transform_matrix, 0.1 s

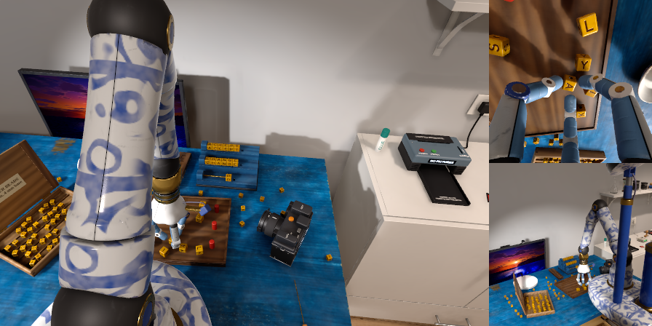R 361 35 43, -9 3 -100, -85 51 9, 25, tips 0 -21 146, 18 10 147, -18 10 147. Base. Camera -78 -167 731, 73 3 -68, 7 -100 3
matrix: -0.514 -0.853 -0.088 0.361 -0.857 0.514 0.030 0.035 0.020 0.091 -0.996 0.043; gripper: 0.025; thumb: 0.000 -0.021 0.146; index: 0.018 0.010 0.147; middle: -0.018 0.010 0.147
base: 0.000 0.000 0.000

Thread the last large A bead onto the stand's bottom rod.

matrix: -0.515 -0.853 -0.086 0.361 -0.857 0.514 0.029 0.035 0.019 0.088 -0.996 0.036; index: 0.018 0.011 0.147
